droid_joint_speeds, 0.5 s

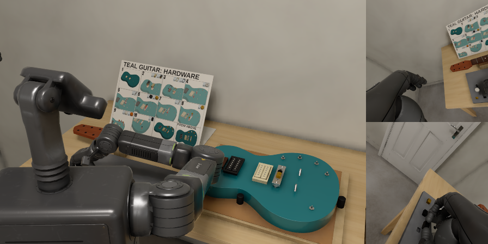R joints 75 19 -77 101 62 -57 14, 454 98 21, 4 9 -99, 40 91 10, 3, tips 18 33 106, 19 58 108, 6 45 63, -10 42 56, -22 41 51. L joints 137 51 -67 94 95 -116 46, 389 271 460, 1 -1 -100, -100 0 -1, 96, tips 15 12 123, 21 -106 124, 4 -106 125, -13 -107 122, -28 -104 102. Torso joints 227. Base. Camera -529 -263 817, 86 2 -51, 1 -100 -2

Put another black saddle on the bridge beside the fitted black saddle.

[0.13, 0.01, 0.04, 0.04, 0.12, -0.08, 0.04, 1.00, 0.000, 0.000, 0.000, 0.000, 0.000, 0.000, 0.000, 0.000, 0.000, -0.002, 0.003, -0.001, -0.001, 0.003, -0.003, 0.00, 0.00, 0.00, 0.00, 0.00, 0.00, 0.00, 0.00, 0.000, 0.000, 0.000, 0.000, 0.000, 0.000, 0.000, 0.000, 0.000, 0.000, 0.000, 0.000, 0.000, 0.000, 0.000, 0.001, 0.000, 0.000, 0.000]
